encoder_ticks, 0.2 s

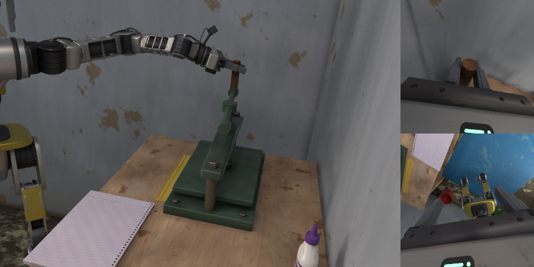R joints 136 2 -82 64 -49 115 -106, 340 30 481, 0 0 -100, 0 -100 0, 110. L joints 77 109 -70 97 30 -54 -111, 354 756 344, 48 84 -27, 87 -49 0, 24. Torso joints 427. Camera 1293 -4 624, -77 50 -40, 52 85 8
3592,2070,1111,2772,1486,3356,846,110,2925,3283,1248,3154,2385,1429,790,24,427

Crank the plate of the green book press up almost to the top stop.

3593,2071,1112,2773,1486,3356,846,110,2931,3372,1247,3324,2391,1353,839,14,427
